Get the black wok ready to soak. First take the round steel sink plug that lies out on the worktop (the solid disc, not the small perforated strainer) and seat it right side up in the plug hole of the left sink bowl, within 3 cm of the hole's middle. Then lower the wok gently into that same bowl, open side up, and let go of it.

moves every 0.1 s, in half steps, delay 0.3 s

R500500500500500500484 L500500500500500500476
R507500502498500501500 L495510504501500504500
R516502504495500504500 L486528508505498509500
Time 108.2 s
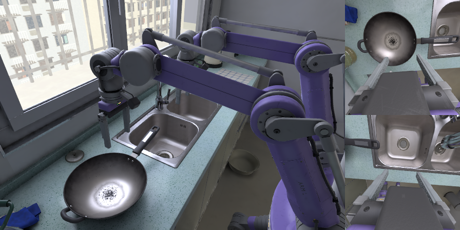C534 R519616458500600500549500587080e615551418 L465614386500600500549500587080e560559346

R531504508486500508500 L470550519509498516500
R551506513478500512500 L452566530513496523500
R565508517473500516500 L437568540513496525500
R571508518469500517500 L424558546512498522500
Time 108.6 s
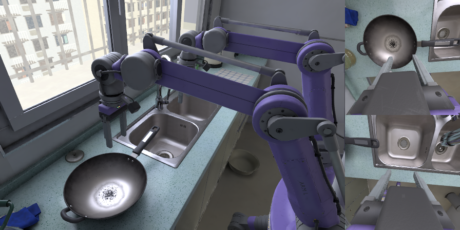C534 R522616459498600497548504587064e617551418 L462618387495600502548500588056e560558346

R572508519467500517500 L414550551510498520500
R572508519469500517500 L411548552510496520500
R574508519469500517500 L411546554510496520500
R574506519469500517500 L413546551510498520500
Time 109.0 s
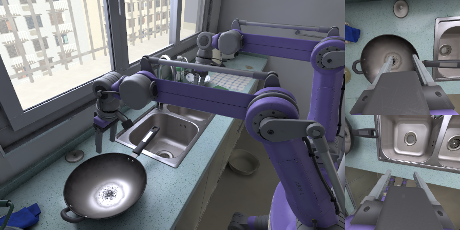C534 R536617462487596476547527584064e626548416 L448631396479597511546500589056e558561347

R567504519471500514500 L413546551510498520500
R559504517475500513500 L414548549509498518500
R543504513482500509500 L423550544509498516500
R529502507489498505500 L434552537508498512500
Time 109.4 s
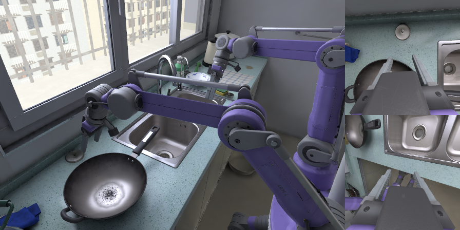C534 R549619466476587458542549576064e631546414 L431640405466593516544501590056e546572353

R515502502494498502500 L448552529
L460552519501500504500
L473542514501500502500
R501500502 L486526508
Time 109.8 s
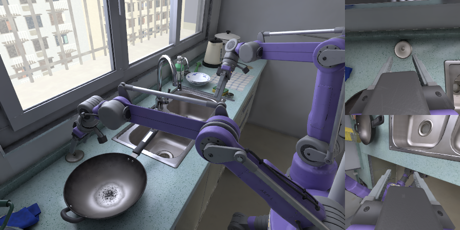C534 R560619469469578445537563568064e631547416 L413652416456587521542500591056e536587358

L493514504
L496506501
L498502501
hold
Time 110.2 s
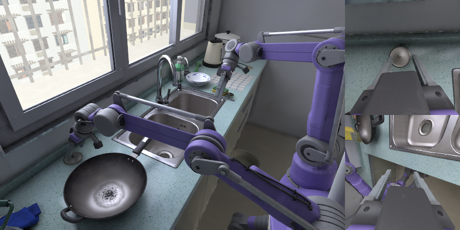C534 R560620469469578445538563568064e630547416 L408660418455587521542500591056e530601361

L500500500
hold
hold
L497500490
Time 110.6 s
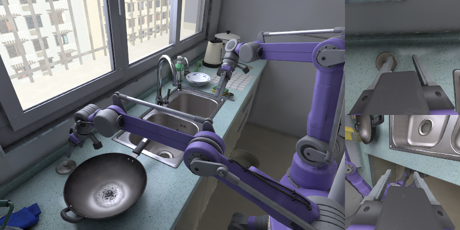C534 R560620469469578445538563568064e630547416 L407661418455587521542500591056e530603361

L494500477
L488502456
L485502440
L487502446
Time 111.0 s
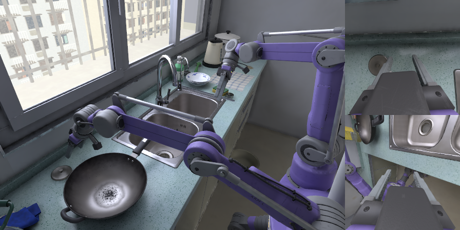C534 R560620469469578445538563568064e630547416 L407661417455587521542500591056e530602361

L490500463
L495500481
L497500488
hold
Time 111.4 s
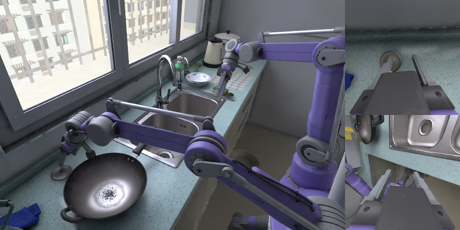C534 R560619469469578445538563568064e630547416 L404661406455587521542500591056e529598356

hold
hold
L498500492
L497500482
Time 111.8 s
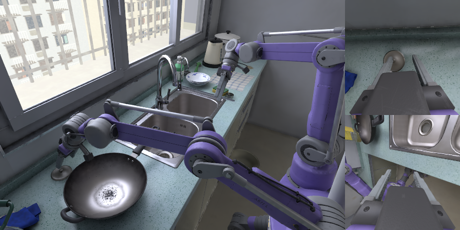C534 R560620469469578445538563568064e630547416 L404661404455587521542500591056e529597355

L495500468
L494500462
L495500466
L496502478
L499502490
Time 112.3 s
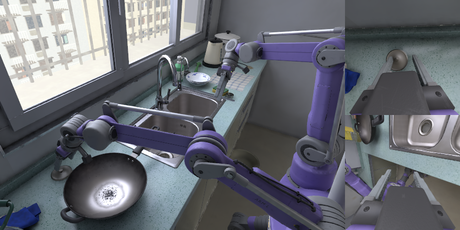C534 R560620469469578445538563568064e630547416 L403661402455587521542500591056e529596353

L498500494
hold
hold
hold
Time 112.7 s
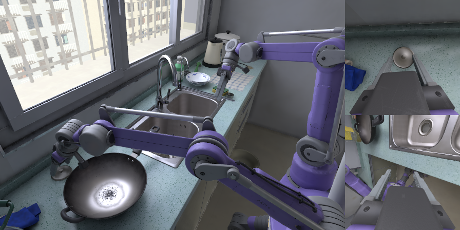C534 R560620469469578445538563568064e630547416 L402661395455587521542500591056e529594351

L501504502
L501510502
L499518502
L497522503
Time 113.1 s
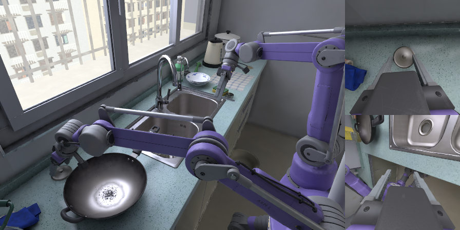C534 R560620469469578445538563568064e630547416 L402661395455587521542500591056e529594351

L497520503
L499514502
hold
hold
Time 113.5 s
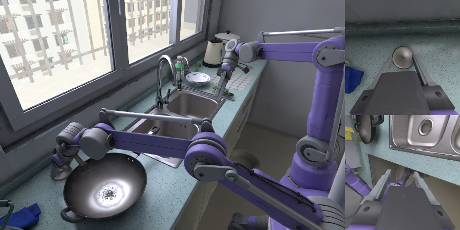C534 R560620469469578445538563568064e630547416 L402665395455587521542500591056e529596351

L500500500500500500460
L500500500500500500460
L500500500500500500460
L500500500500500500460
L500500500500500500466
